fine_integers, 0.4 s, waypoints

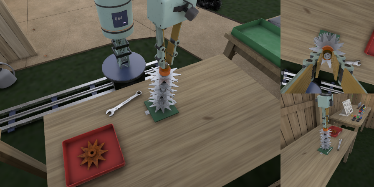R 950 -62 330, 0 0 -100, 15 -99 0, 26. Camera 1362 -327 741, -58 21 -79, 39 92 -4
94993,-6223,32954,-31293,-2407,8,2616

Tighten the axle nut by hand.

94993,-6206,32954,-31172,-3674,5,3330
